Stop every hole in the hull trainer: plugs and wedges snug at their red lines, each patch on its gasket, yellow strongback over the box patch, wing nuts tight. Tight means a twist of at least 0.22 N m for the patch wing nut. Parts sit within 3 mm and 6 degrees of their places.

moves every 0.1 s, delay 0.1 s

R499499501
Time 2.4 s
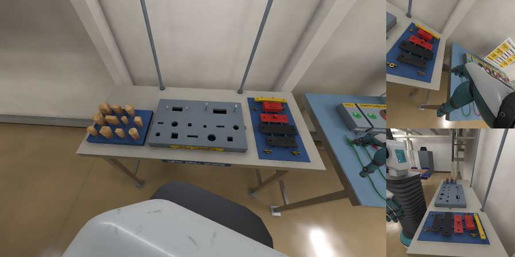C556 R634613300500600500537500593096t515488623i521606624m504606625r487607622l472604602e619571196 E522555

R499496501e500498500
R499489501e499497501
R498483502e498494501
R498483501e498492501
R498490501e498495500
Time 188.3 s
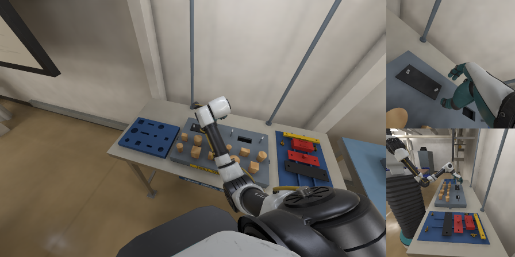C549 R534642384501600501523498597061t515510625i524585625m506585625r490541565l479539559e551628288 E477549

R553498479499495501500
R543497482499496501500
R532497486
R519498491499499500500
hold
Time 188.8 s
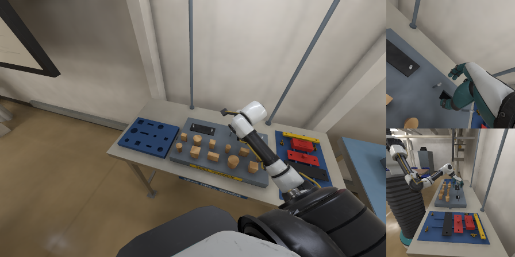C549 R556642375500600500516500599063t515508625i524586625m506586625r490541565l479539559e587614280 E477549

R500499500
hold
hold
hold
hold
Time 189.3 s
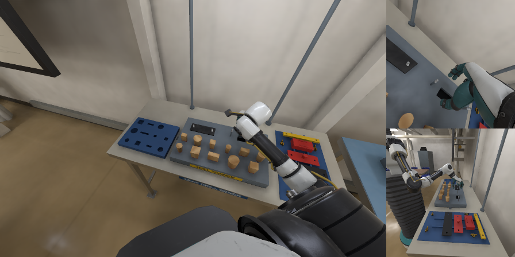C549 R558642375500600500516500599063t515508625i524586625m506586625r490541565l479539559e588613280 E477549

hold
hold
R499499500
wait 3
B499499500
B496496498
B491493496
B486489495
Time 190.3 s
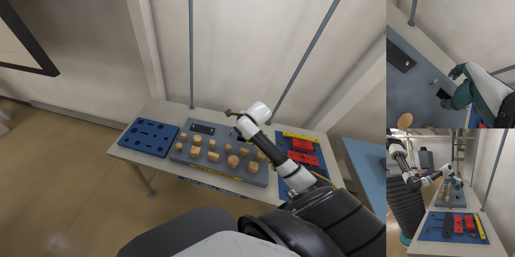C549 R558642375500600499516501599063t515508625i524586625m506586625r490541565l479539559e590613279 E477549

B482485493
B478481491
B475479490
B472476488
B470474487
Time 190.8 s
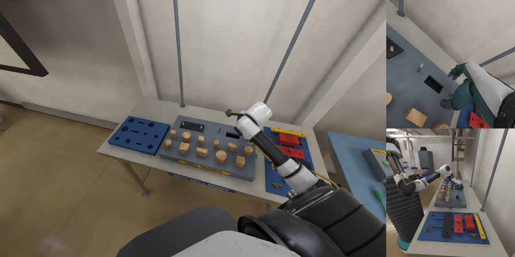C549 R558642375500600499516501599063t515508625i524586625m506586625r490541565l479539559e591613279 E477549

B468473487
B466472487
B466472486
B467472486
B468473487
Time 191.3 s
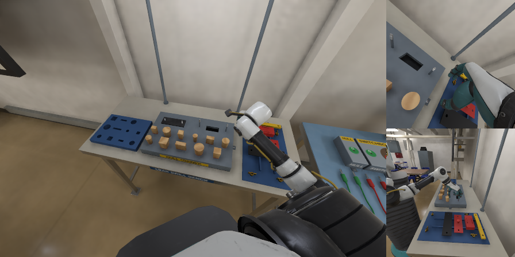C549 R558642375500600500516500599063t515508625i524586625m506586625r490541565l479539559e591613279 E477549

B469475488
B471476488
B475478489
B478482491
B481485493
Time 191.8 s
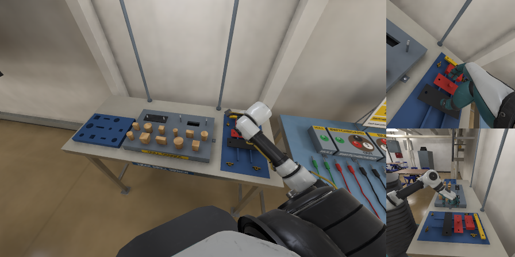C549 R557642375500600500516500599063t515508625i524586625m506586625r490541565l479539559e589614280 E477549

B486488494
B490491496
B495495498
hold
hold
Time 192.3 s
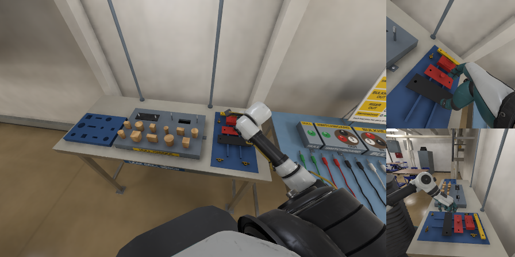C549 R557642375500600500516500599063t515508625i524586625m506586625r490541565l479539559e587614281 E477549

hold
hold
hold
R500511499
R498525499
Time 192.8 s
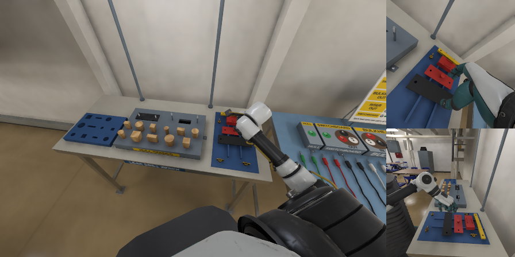C549 R558642375500600500516500599063t515508625i524586625m506586625r490541565l479539559e588614280 E477549

R497536499
R497539499
R498535499501499500500
R499526499
R499513499
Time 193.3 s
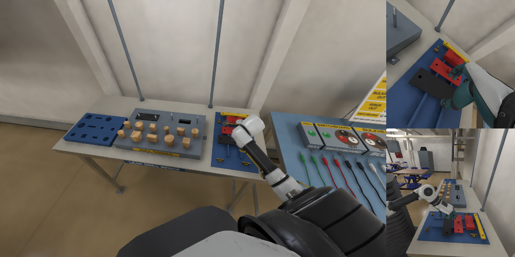C549 R557660375500600500515500599063t515508625i524586625m506586625r490541565l479539559e579622274 E477549

R499504499
R499499500
hold
hold
R498503500
R498508500
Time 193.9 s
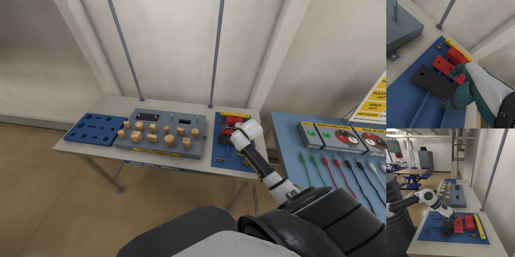C549 R557663375500600500515500599063t515508625i524586625m506586625r490541565l479539559e578623274 E477549

R499511500
R499511500
R499509500
R499507499
R499503499
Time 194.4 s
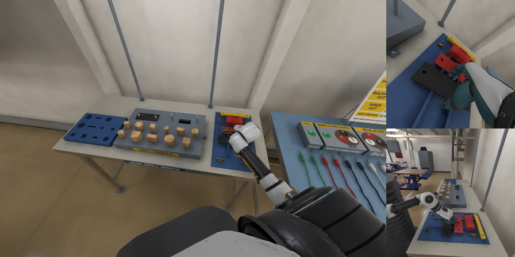C549 R557668375500600500515500599063t515508625i524586625m506586625r490541565l479539559e575625273 E477549

hold
hold
hold
Rt500504500i500495500
hold
R499500500t500504500i500501500
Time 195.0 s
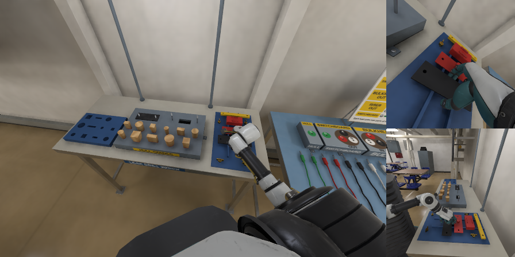C549 R557669375500600500515500599059t515511625i524584625m506586625r490541565l479539559e575625273 E477549

Rt500504500
Rt500502500i500498500m500499500
Rt501510499i499492500m500495500r500500499l500500498
Rt501518497i499488499m500491498r500500497
Rt501521496i499489499m500490498l500500497
Rt501522496i499487499m500489498r500500497
Rr500500497l501501498
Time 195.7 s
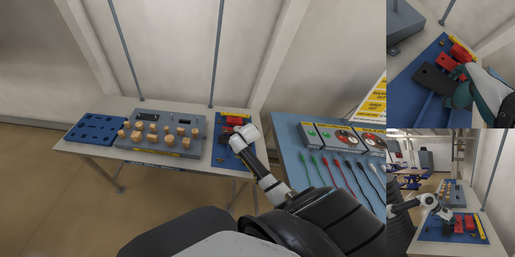C549 R557669375500600500515500599053t515515624i523582625m506583625r490541563l479539557e575625273 E477549

Rl501501498
Rr500500497l500501498
hold
Rr500501497l500500498
hold
Rl500501498
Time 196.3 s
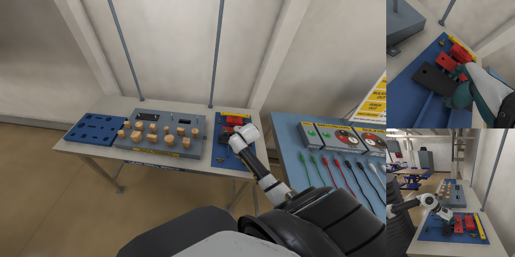C549 R557669375500600500515500599052t515515624i523582626m506582625r490541558l479541553e575625273 E477549

R499494499r499501499
R499485499
R499474500
R499465500
R497457501
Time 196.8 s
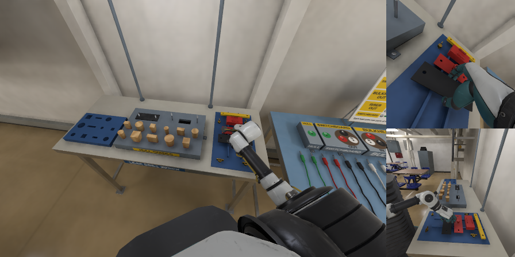C549 R557663375500600500515500599052t515515624i523582626m506582625r490542557l478542552e579622274 E477549

R492452503
R481455508
R467466515
R455480520
R449491523
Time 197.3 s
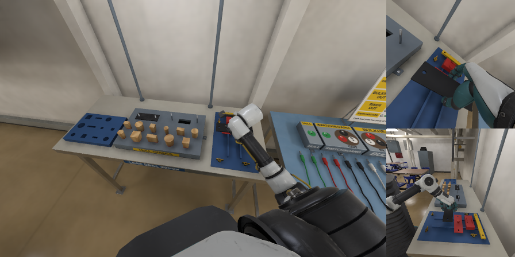C549 R547643380500600501515500599052t515515624i523582626m506582625r490542557l478542552e565625286 E477549

R447496524
R448498523
R449498522
R450498521
R449498522
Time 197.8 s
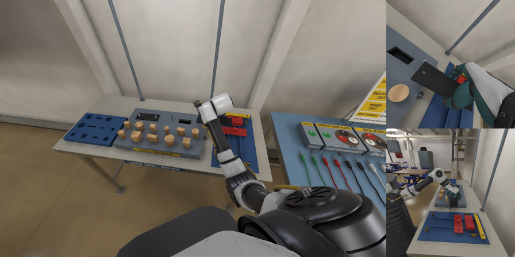C549 R522642391500600500515500599052t515515624i523582626m506582625r490542557l478542552e531624296 E477549

R449498522500501500500
R450498521
R450498521
R455499519
R461499517
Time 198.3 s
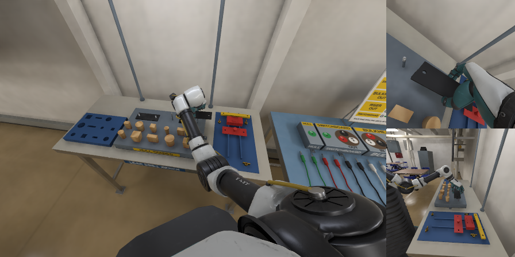C549 R496642403500600499516501599052t515515624i523582626m506582625r490542557l478542552e511612305 E477549

R471503512
R484509506
R493510501
hold
R500499499
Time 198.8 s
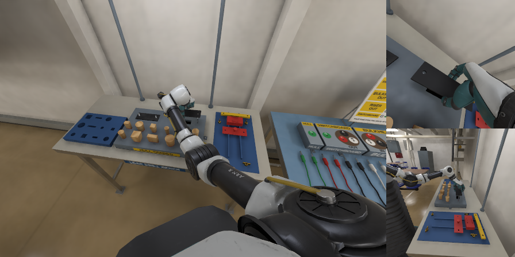C549 R486646408500600499516501599052t515515624i523582626m506582625r490542557l478542552e506607308 E477549

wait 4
R500497498
hold
Rt503522496i500488498r500501499l500500499
hold
hold
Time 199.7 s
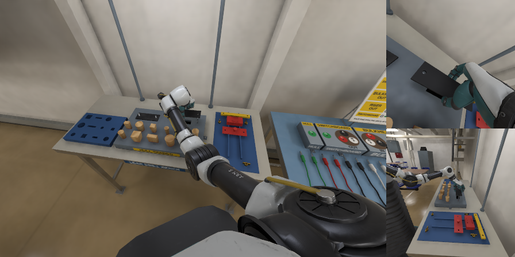C549 R486646408500600500516500599052t515515624i524581625m507582625r490543556l478542551e506607308 E477549

R500500498501501501500
R500503498502501502500
R500504498
R500504498
R500504498
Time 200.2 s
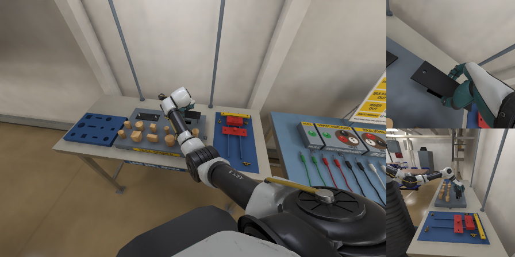C549 R486648408498600501517499599052t516514624i524581625m507582625r490543556l478542551e507608306 E477549

R500505499
R499502499
hold
hold
hold
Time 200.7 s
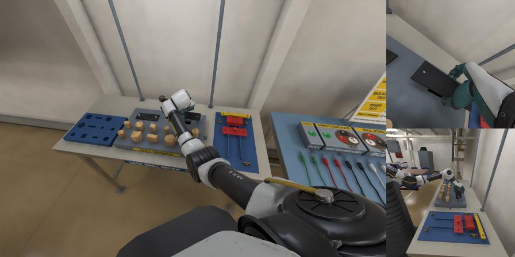C549 R486650408498600501517499599052t516514624i524581625m507582625r490543556l478542551e507608306 E477549

R500506499
R500515499
R500520498
R499520498
R499516499
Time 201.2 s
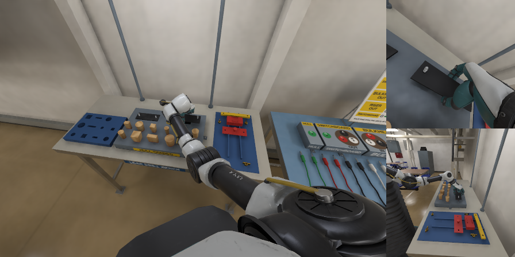C549 R486658407498600501517499599052t516514624i524581625m507582625r490543556l478542551e508609306 E477549

R500511499
R500504499
R500501498
Rt501521496m499490499
hold
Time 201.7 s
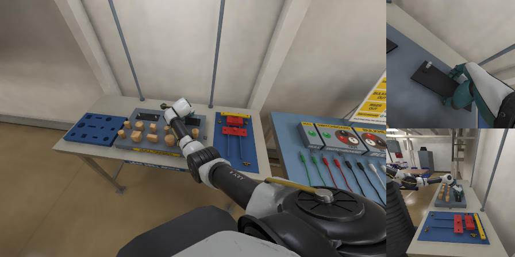C549 R486661408498600501517499599052t516515624i524581625m507582625r490543556l478542551e508609306 E477549

hold
Rt500511499i499494500m500495499
R500497499t500501500i500501500m501500500
Rt500498500i500502500m500502500
Rt500496500i500504500m500504500
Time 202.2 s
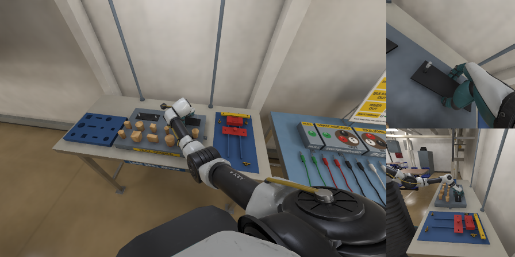C549 R486661408498600501517499599056t516512624i524583625m507583625r490543556l478542551e508609306 E477549

Rt500489500i500510500m500510500r500499502l500499501
Rt500489500m500510500r500497503l501497503
R499498498t500494500i500504500m500504500r500498506l501498505
Rr500499504
hold
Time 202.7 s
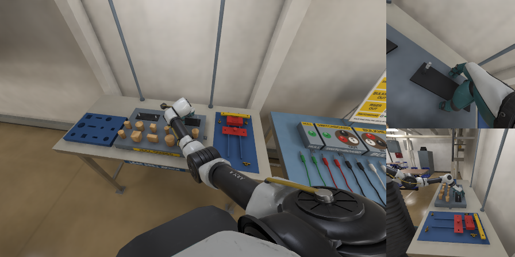C549 R486661408498600501517499599075t515502625i524592625m507592625r490540561l478539555e508609306 E477549

Rr500500502l500501503
R499498498i499499500
Rr500500502l500500502
Rr500500502
Rr500500502l501500501
Rr500500502l501500501
R499491499t500505500i500495500m500495500
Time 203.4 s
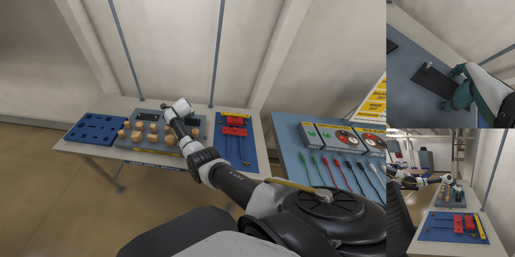C549 R486661407498600501517499599074t515502625i523591625m507592625r490540565l479540559e508609306 E477549

R499478499
R506466499
R519459499t500505500i500497500m500497500
R536463500t499500500i500499500m500499500
R551476501t499500500i500501500
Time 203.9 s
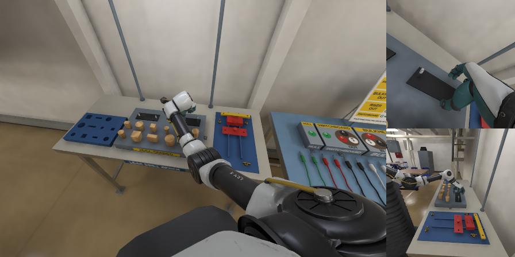C549 R491647408498600502517499599062t516508625i523585625m507586625r490540566l479540559e512611306 E477549

R559489502i500501500
R563495503
R561497502500500499500
R562498501
R561498502499499499500
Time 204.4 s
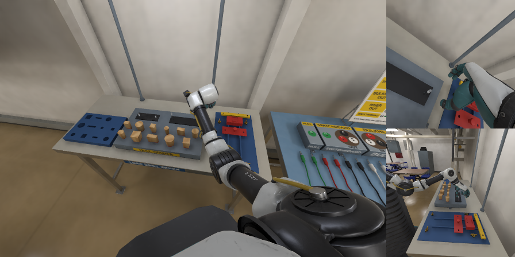C549 R521644409499600501516499599063t515508625i523586625m507586625r490540566l479540559e533615308 E477549

R562498502
R561500502
R561502502
R554510501
R544522501
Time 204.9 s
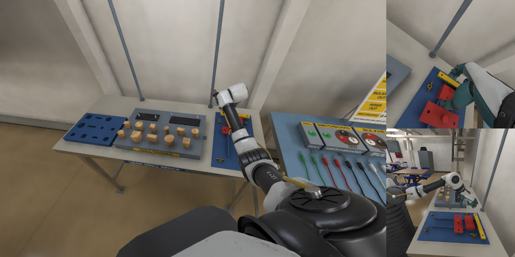C549 R553645411499600500515500599063t515508625i523586625m507586625r490540566l479540559e556613308 E477549

R528529500500500499500
R512527499
R502518499
R500508499
hold
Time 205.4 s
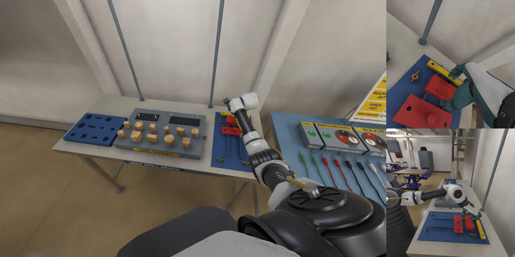C549 R563657412500600500515500599063t515508625i523586625m507586625r490540566l479540559e558613307 E477549

hold
R499498498
R499499498
R498502499
R498506499
R498509499
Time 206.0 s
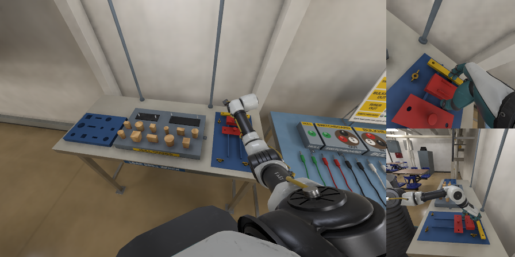C549 R563659412500600500515500599063t515508625i523586625m507586625r490540566l479540559e558613307 E477549

R499510499
R500509499
R500506499
hold
hold
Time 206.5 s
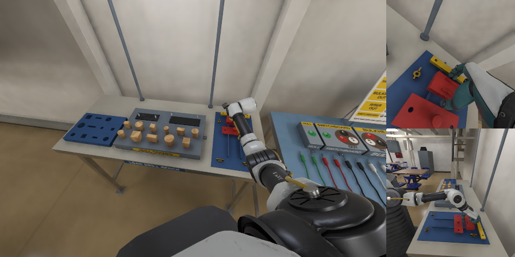C549 R563664412500600500515500599063t515508625i523586625m507586625r490540566l479540559e556613307 E477549

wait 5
Rt500504500i500495500m500495500
hold
Rt500504500i500495500m500495500
Rt500504500i500495500m500495500
Rt500504500i500495500m500495500
